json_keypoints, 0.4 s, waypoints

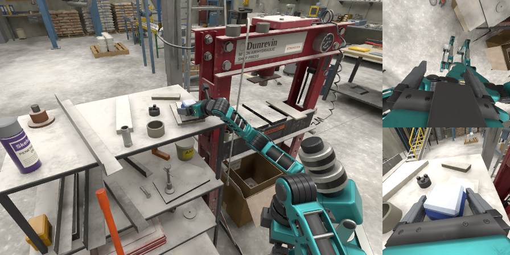R 653 -315 443, 81 -46 -36, -50 -87 0, 92. L 260 180 363, 0 0 -100, 0 -100 0, 94. Camera 376 512 912, 25 -79 -56, -95 -30 -1
{"right": {"points": [555.8, -258.8, 486.4, 681.0, -265.8, 443.6, 625.0, -363.3, 443.2]}, "left": {"points": [260.3, 180.5, 482.6, 260.6, 123.4, 362.7, 260.4, 237.4, 362.6]}}

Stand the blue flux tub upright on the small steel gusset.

{"right": {"points": [555.4, -259.7, 485.7, 680.9, -264.5, 442.4, 625.4, -364.1, 442.8]}, "left": {"points": [260.6, 180.4, 482.4, 260.8, 123.2, 362.5, 260.8, 237.2, 362.3]}}
